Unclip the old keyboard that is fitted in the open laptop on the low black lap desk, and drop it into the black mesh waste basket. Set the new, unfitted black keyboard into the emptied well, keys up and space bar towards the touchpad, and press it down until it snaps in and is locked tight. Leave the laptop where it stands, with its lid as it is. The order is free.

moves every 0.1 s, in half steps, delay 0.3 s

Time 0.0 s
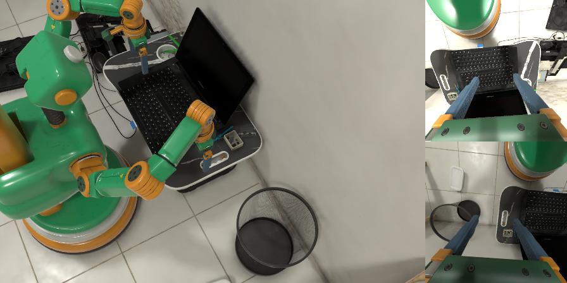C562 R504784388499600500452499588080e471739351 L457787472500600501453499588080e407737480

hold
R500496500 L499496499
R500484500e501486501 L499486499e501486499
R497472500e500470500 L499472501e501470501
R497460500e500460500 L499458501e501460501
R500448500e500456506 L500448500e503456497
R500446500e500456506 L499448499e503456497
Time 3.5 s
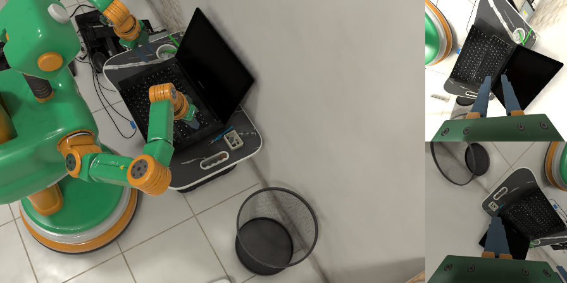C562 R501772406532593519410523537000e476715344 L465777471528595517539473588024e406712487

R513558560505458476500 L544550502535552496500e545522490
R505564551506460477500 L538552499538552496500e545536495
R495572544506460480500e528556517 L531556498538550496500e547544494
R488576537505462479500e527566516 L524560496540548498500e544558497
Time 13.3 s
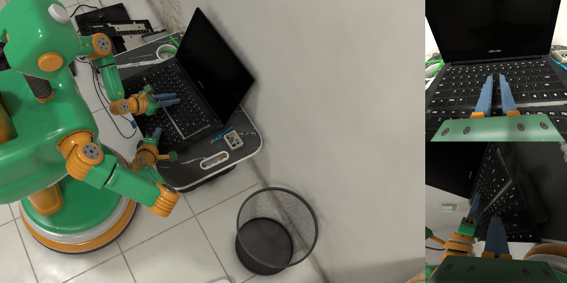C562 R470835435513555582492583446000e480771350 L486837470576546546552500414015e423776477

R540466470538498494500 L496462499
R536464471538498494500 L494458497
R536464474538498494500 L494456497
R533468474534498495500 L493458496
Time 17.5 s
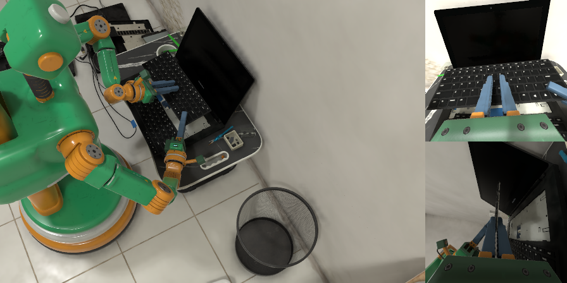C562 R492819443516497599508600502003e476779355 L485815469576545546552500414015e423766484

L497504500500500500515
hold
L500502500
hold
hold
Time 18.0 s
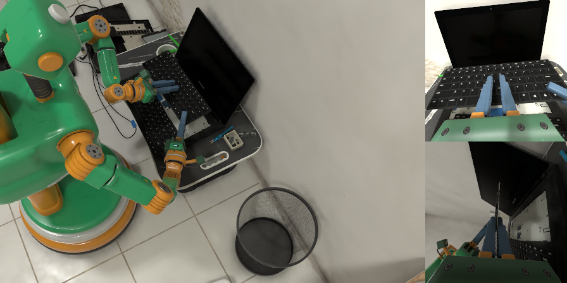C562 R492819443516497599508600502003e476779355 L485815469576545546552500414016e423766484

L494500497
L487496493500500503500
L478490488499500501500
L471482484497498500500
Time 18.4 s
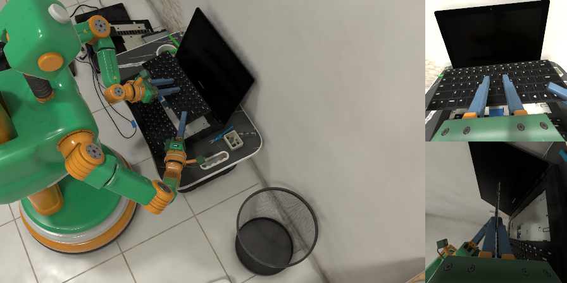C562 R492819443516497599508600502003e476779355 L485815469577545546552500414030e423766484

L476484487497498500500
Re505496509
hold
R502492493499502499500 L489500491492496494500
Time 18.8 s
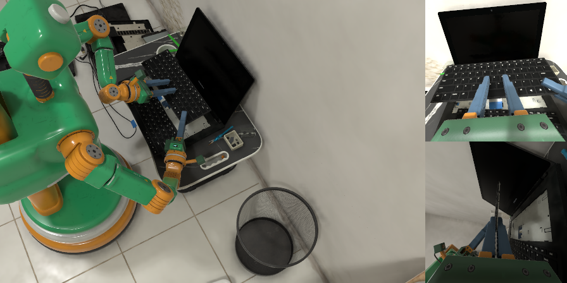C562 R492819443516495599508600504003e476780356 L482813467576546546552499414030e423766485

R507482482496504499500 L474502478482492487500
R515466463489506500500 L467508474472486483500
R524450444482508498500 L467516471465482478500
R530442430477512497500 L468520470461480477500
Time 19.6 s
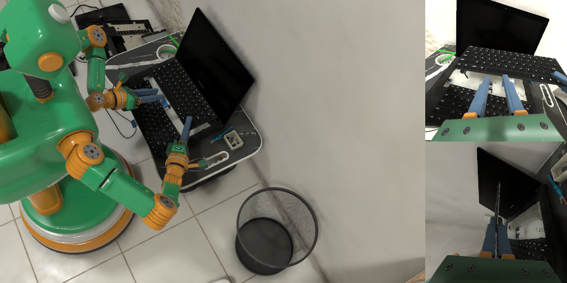C562 R498810431523512597509599486003e478765339 L472815459578545543560467427030e419775482

R528470454483510497500 L480512485479490487500e466526488
R520478466486508497500 L486508488485494490500e475516491
R516482471487506498500 L487508490483494491500e478514491
R519482471487508498500 L487508490483492491500e476514490
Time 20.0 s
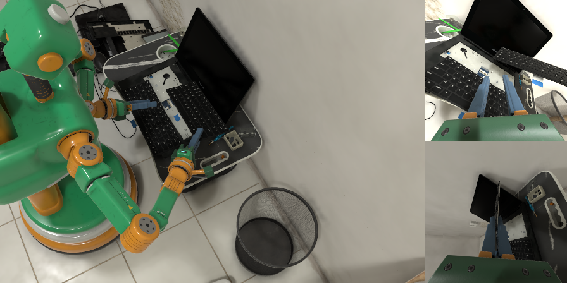C562 R506799414533534588507592461003e468750322 L465819453580544542560439449030e408786477

R529474461480512497500 L485510487480490488500e469518485
R544460441470518495500 L476516478472486483500e455522477
R555448427465520495500 L469520474465484478500e444524471
R558442425463518496500 L468520473461482477500e450520471
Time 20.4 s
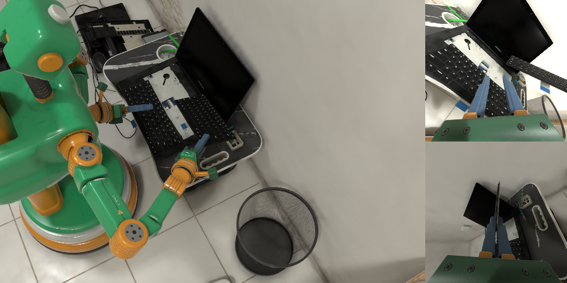C562 R510795407537544582506587451003e463747319 L462821451581543541558429460030e403789475

R561440425465520495500 L468522473461482477500
R565440426463522494500 L468524473462482478500
R569444425461522494500 L472526477468484481500
R572450425459522492500 L479534484475488485500
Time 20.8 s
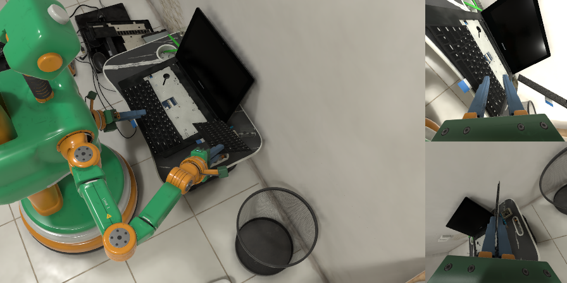C562 R519786394546561565502572431003e460744317 L457824446582540540550415482030e392794469

R576458424458522494500 L487540493483494491500
R579464424458524494500 L494544497
R578472425456522492500 L499542499
R573482429456520492500 L497530500
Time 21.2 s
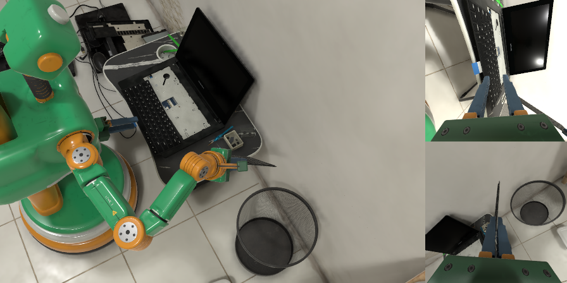C562 R536773376556577532491544410003e468743322 L451831440584537541535407513030e388797463

R562488440463518494500 L497518500499500501500
R543490458473514495500 L499508501
R524494476483506497500
R511496492492502497500
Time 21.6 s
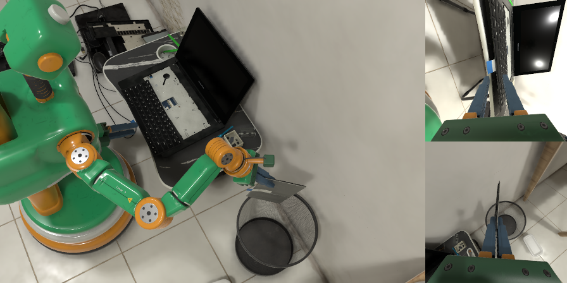C562 R553768359560580496478512403003e479740334 L450839439584536540533407516030e387797460

hold
R499500501
hold
hold
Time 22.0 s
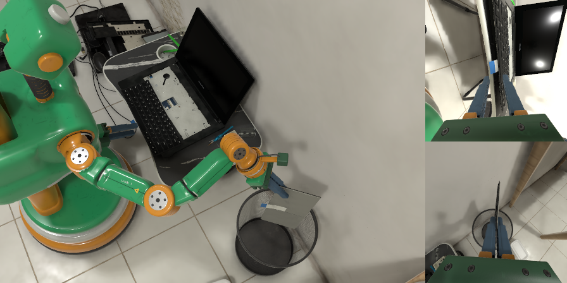C562 R559767353561577482472500404003e482739339 L450840440584537540533407516030e387797460

hold
hold
R499498501
R499500501
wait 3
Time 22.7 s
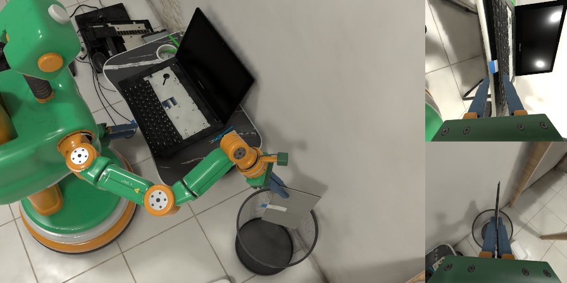C562 R559767353561577481471500404003e482739339 L450840440584537540534407516030e387797460

R499512501 L504500501
R499530501 L508500503
R500556500 L515500507
R499578501 L520500512
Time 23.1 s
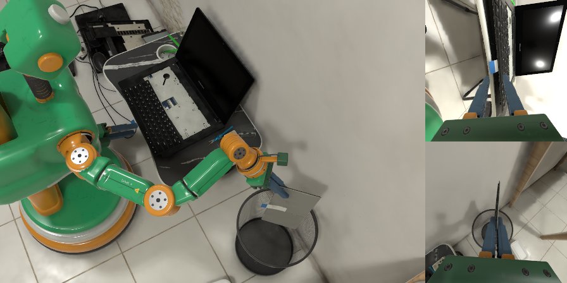C562 R559767353561577481471500404003e482739339 L450840440584537540534407516030e387797460

R499592501 L522500512
R497598503 L521498510
R497600503501498501500 L515500507
R497602503e500524503 L511498506
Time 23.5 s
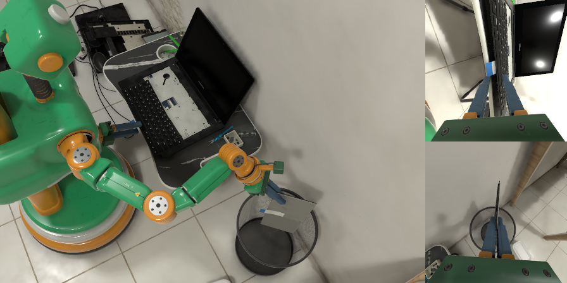C562 R560782353562576481471500404003e481744337 L454840441584537540534407516030e389797461

R499602501 L511492506
R499600501 L508486506e511498506
R497598503 L507482504
R497592503499500501540 L506480503500498497469
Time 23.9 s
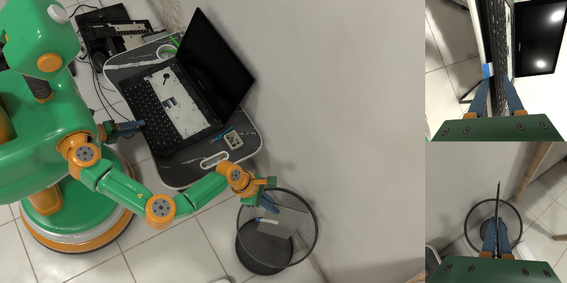C562 R560805353562576482472500404003e480750336 L456840442583538540534408516031e390797462

R497572500499500501540 L503482503
R497548500500500500540 L501482501501500499500
R499524501500500500527 L501482501
L499488501
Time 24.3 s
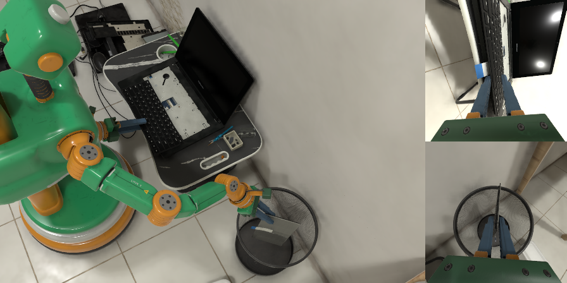C562 R560826353562576482472500404022e482758341 L458836443583538540534408517013e391796464

L497494500
R499494499
R497482500 L499496499
R496466501 L499488499
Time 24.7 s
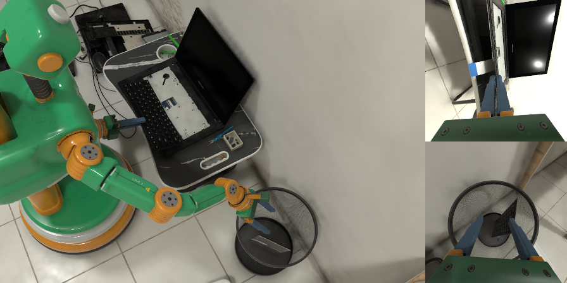C562 R559831353562576482472500404060e482761344 L458832443584536541533407516003e391796465

R494444503 L504478504497500503500
R491426503 L514470512497500503500
R491422503 L529472522496498507500
R493428501 L541478528494496511500
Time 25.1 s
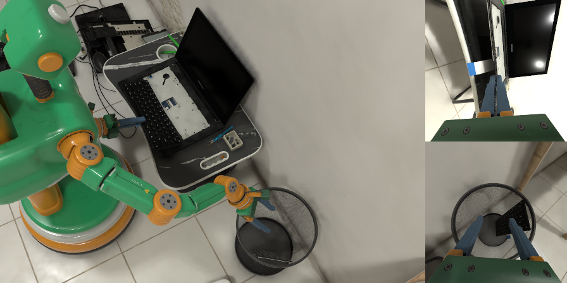C562 R559827353562577481472500404060e482759342 L458831443583538541534407516002e391796465

R494446500 L547484532493496513500
R494464500 L552486536491496514500
R497482500 L553486538493496515500e543482522
R499494501 L552484536493496515500
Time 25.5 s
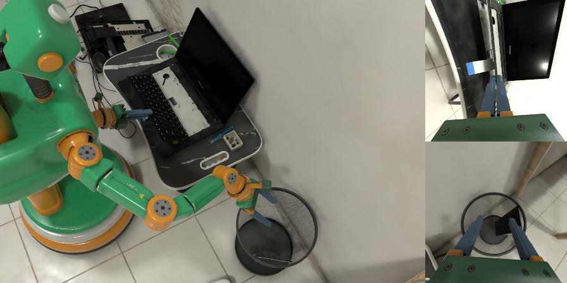C562 R558811354562577482472500404060e480753336 L464826448580545540540411520002e394794469

L549484533491496514500
L543486531493496513500
L531490523494496508500
L520494515496498504500
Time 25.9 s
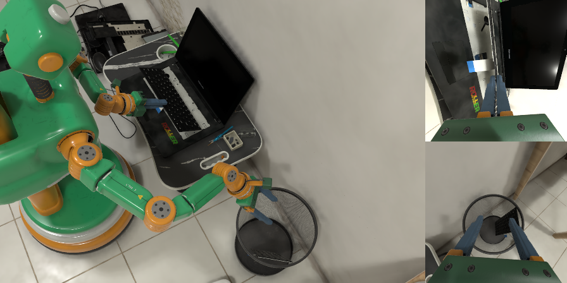C562 R557807354561577482472500404060e480752335 L477823457571558539551419528002e403790473

L510496507
hold
hold
hold
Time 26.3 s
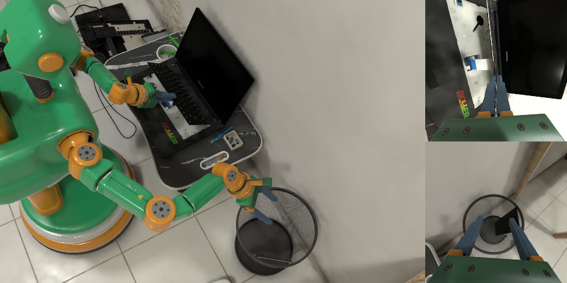C562 R557807354561577482472500404060e480752335 L483821461566564538555424533002e409787475

L499500501
hold
L497500503
hold
L499500501
hold
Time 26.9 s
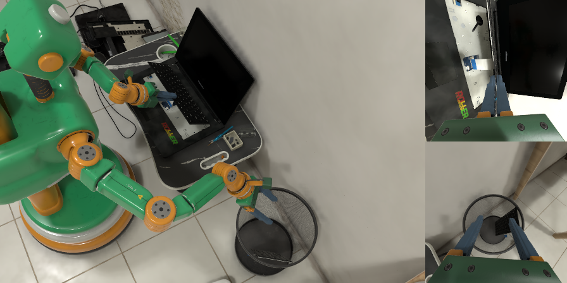C562 R557807354561577482472500404060e480752335 L484821461567564538555423533002e409787475

hold
L499504501501500499500
L500508503
L499512504
L499516504501502499500
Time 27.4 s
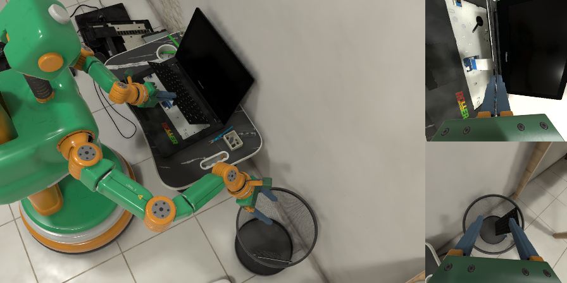C562 R557807354561577482472500404060e480752335 L483821462567564538555423533002e408787475

L500516503
L500516503
L499510501
L499506501499500499538
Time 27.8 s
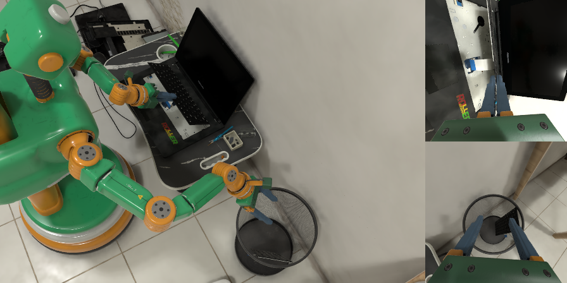C562 R557807354561577482472500404060e480752335 L483824463567563538555423532002e407788475

L500504500
hold
L499500499500500500500
hold
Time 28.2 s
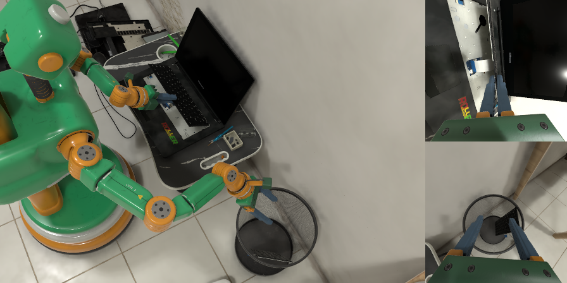C562 R557807354561577482472500404060e480752335 L483826463567563539555422531004e407788475

L497504500
L494508497499500501500
L492516494
L490522493499500501500
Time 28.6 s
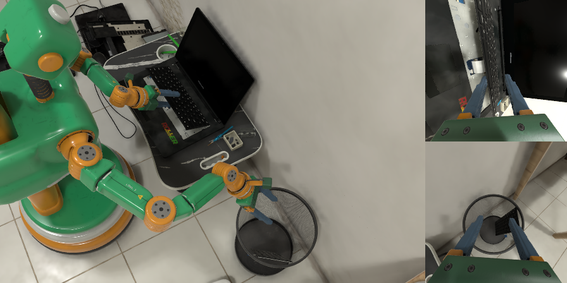C562 R557807354561577482472500404060e480752335 L484827463568563538555422531040e407788475

L489526494499500501500
L487526493497500503500
L485520493
L483512491500500503500
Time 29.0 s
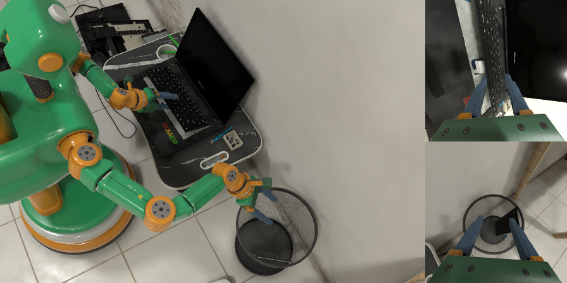C562 R557807354561577482472500404060e480752335 L482830462567564538555423532040e406789474

L483508491
L483504491
L485504493
L487504493
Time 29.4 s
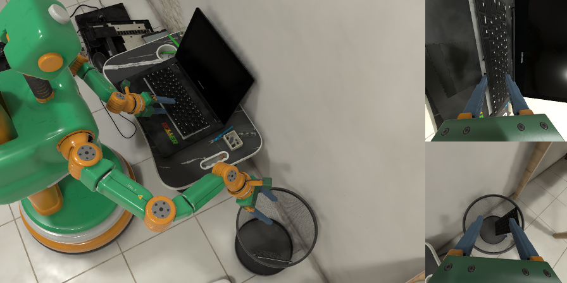C562 R557807354561577482472500404060e480752335 L479835460566565537557424533040e404790473

hold
hold
hold
L497496500
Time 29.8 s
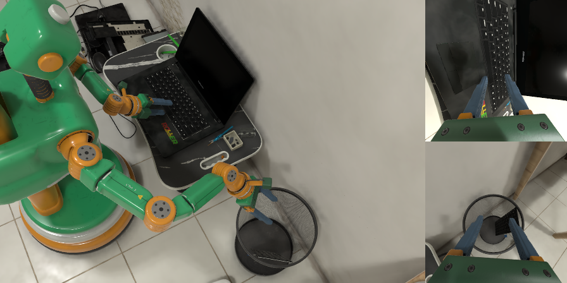C562 R557807354561577482472500404060e480752335 L477835459566565538556424532039e402791473

L499488501497500503461
L505486511493500510500
L514492523490500518500
L522506534485498528500
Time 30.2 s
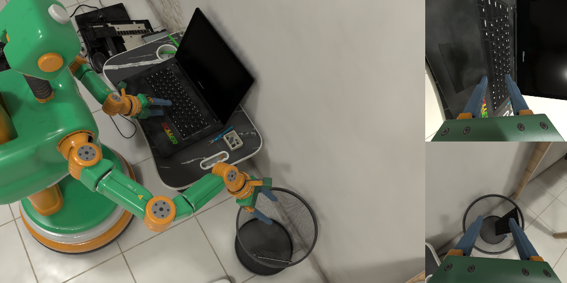C562 R557807354561577482472500404060e480752335 L476834458566566537557425533040e402791473

L526516539481498532500
L528518534483500525500
L524516527488500517500
L517512517494500508500
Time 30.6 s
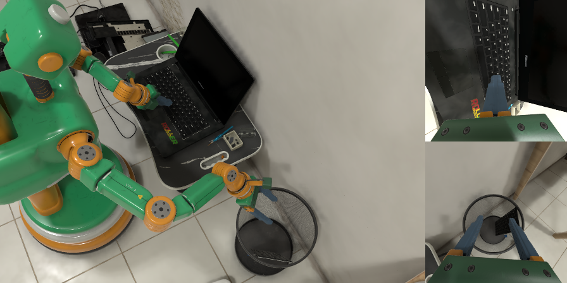C562 R557807354561577482472500404060e480752335 L480834464553579531568439540000e407787476

L508508509
L503504503
hold
hold
